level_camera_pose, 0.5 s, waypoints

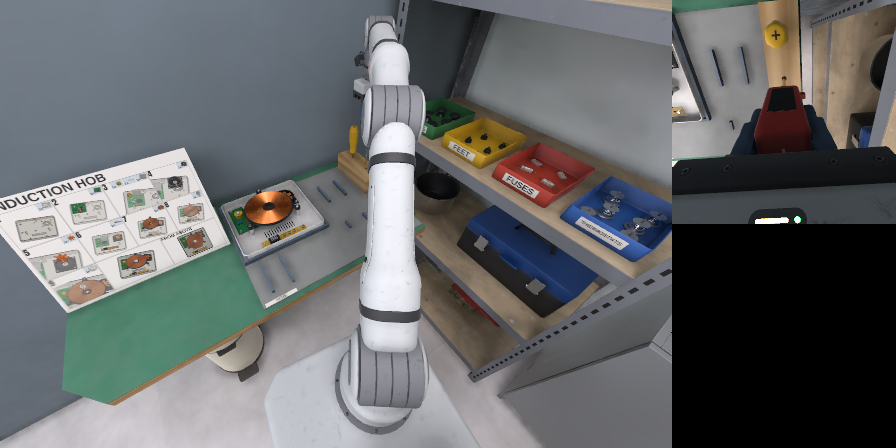R 108 389 787, 0 100 -1, 85 0 53, 42. Base. Camera 648, 0 75 66, 100 0 0
R527597447500600499585500553042 B500500500

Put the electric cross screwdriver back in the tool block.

R527608446500600499585500553021
